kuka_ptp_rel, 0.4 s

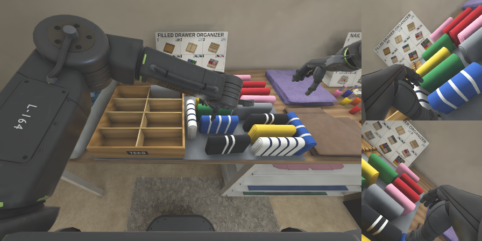R joints 136 78 -125 100 86 -64 23, 523 -420 261, 0 0 -100, 100 0 0, 63, tips 12 1 105, 18 77 106, 4 77 106, -10 77 102, -23 78 90. L joints 110 -2 -109 96 68 -76 107, 490 -116 167, 4 -1 -100, -100 -5 -4, 63, tips 12 -2 105, 17 -77 106, 4 -77 106, -11 -78 102, -23 -78 91. Torso joints 676. Base. Head 0 50. Camera 130 -3 546, 64 0 -77, 0 -100 0

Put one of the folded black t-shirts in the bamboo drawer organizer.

R: GRIP(62.3)
L: PTP_REL {A1 1.40, A2 -11.45, A3 1.56, A4 -2.95, A5 5.70, A6 -3.54, A7 6.91}
